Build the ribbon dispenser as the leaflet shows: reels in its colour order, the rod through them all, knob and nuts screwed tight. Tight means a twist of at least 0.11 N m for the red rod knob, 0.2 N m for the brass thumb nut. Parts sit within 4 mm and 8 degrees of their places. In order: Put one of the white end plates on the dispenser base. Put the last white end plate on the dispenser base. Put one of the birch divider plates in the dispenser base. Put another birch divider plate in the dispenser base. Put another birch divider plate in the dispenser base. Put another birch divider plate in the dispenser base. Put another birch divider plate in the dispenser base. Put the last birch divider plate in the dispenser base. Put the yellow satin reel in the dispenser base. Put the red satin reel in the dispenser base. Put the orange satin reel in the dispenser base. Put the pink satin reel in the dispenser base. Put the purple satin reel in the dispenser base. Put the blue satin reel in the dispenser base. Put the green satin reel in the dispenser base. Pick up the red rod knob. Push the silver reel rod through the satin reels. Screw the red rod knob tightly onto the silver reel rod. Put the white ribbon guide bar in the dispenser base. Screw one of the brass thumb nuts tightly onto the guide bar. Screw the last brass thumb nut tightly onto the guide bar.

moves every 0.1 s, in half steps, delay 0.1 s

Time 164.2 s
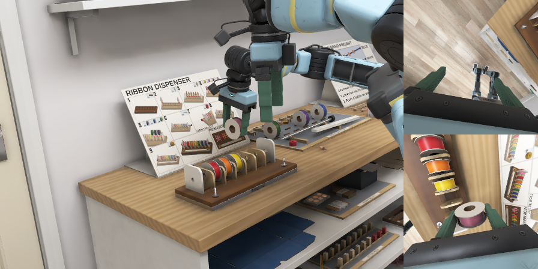C516 R512596589486598515434479572062e582556624 L528554464501600500531500595110e567513400

R438498409
R438496409
R438496409
R438496411
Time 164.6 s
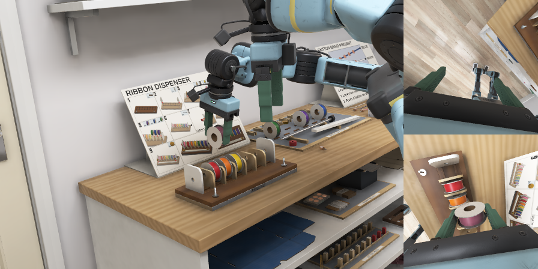C516 R498595569486598515435480573062e568555604 L528554464501600500531500595110e567513400

R444496422
R456498437
R470498457
R480498473
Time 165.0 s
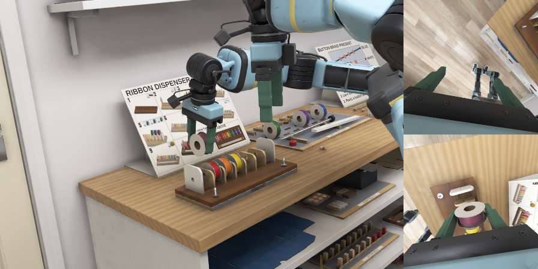C516 R488595555486598515435479573062e562555584 L528554464501600500531500595110e567513400

hold
R498500498
hold
R500500500
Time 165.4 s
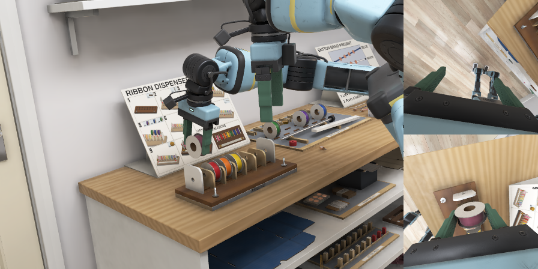C516 R487595553486598515435479573062e562554582 L528554464501600500531500595110e567513400

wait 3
R500508500502500500500
R500518500502502498500
R500536500
R498550500502502498500
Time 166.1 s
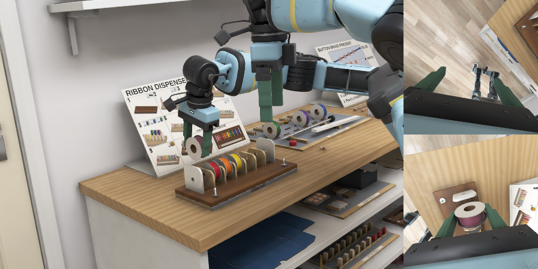C516 R487598553486598516435479573062e561556582 L528554464501600500531500595110e567513400

R500564500
R500566498
R500558500
R500542500
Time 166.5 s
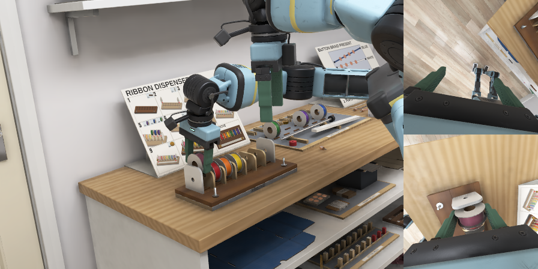C516 R487611553487598517435478573062e561563583 L528554464501600500531500595110e567514400

R500528500
R500518500
R500510502
hold
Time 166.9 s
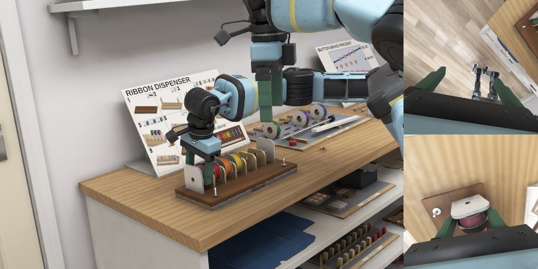C516 R487616553487598517435478573062e561565583 L528554464501600500531500595110e567513400

R500500500
hold
R500500500500500500515
R500500500500500500514
hold
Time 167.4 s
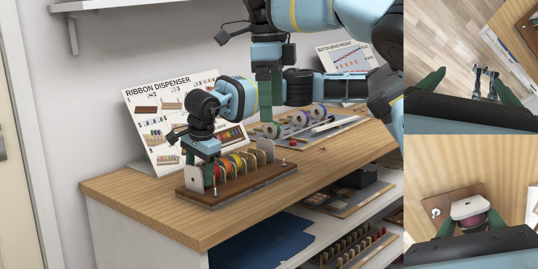C516 R487617553487598517435478573073e561566583 L528554464501600500531500595110e567513400

hold
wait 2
R500490500
R500476500
R500456500
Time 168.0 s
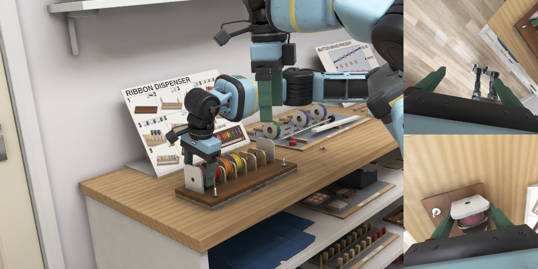C516 R487615553487598517435478573076e561565583 L528554464501600500531500595110e567513400

R502438502
R510424514
R522424533500500500504
R540452560
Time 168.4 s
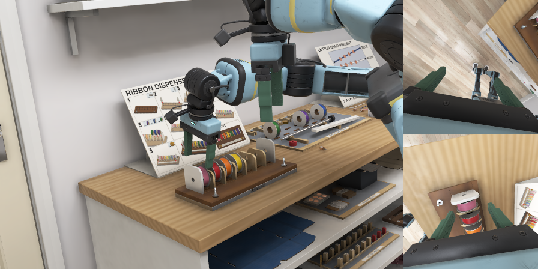C516 R489600556487598517435478573080e562557587 L528554464501600500531500595110e567513400

R554484580
R558498591
R560500591498498498500
R560500591
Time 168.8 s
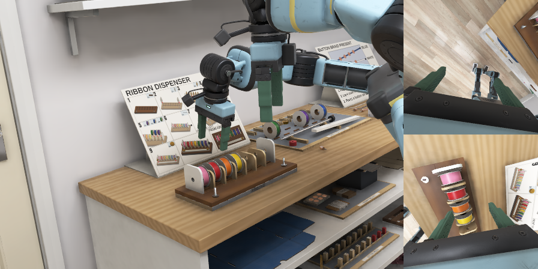C516 R501597575486598517435478573080e571556610 L528554464501600500531500595110e567514400

R560500591
R560498589e565496582
R560498589e568498576
R558496589
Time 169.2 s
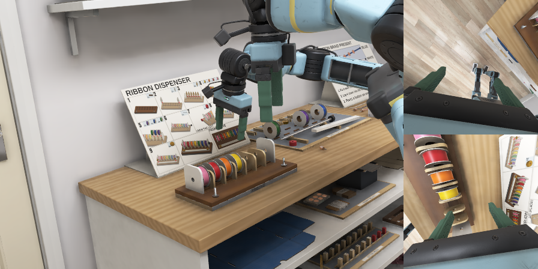C516 R514597594486598517435478572080e585556628 L528554464501600500531500595110e567513400

R560498589
R558496589
R558496589
R558496589498498500500
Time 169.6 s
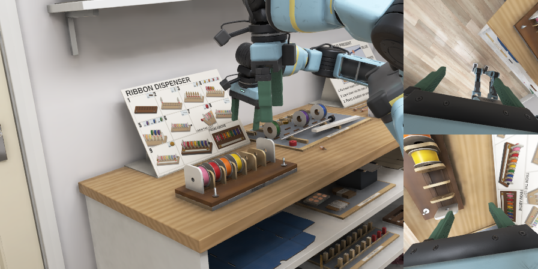C516 R527596614486598517435479573080e601558640 L528554464501600500531500595110e567513400

R558496589
R558496589
R558498589
R558500589e578504523
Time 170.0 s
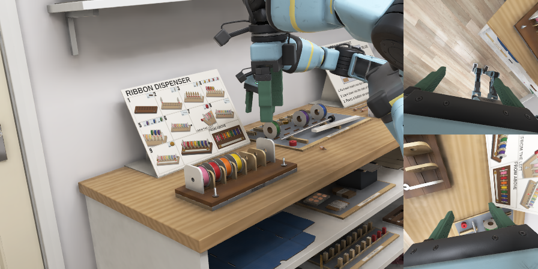C516 R540595633486598516434479572080e619561648 L528554464501600500531500595110e567513400

R558500589500500500500
R558500591
R558502591
R558506591500500500500
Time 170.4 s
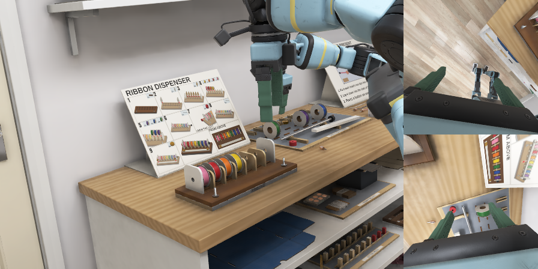C516 R551595650486598516434479572080e631562651 L528554464501600500531500595110e567514400

R558508589
R558510589
R558510589
R558514589500498500500
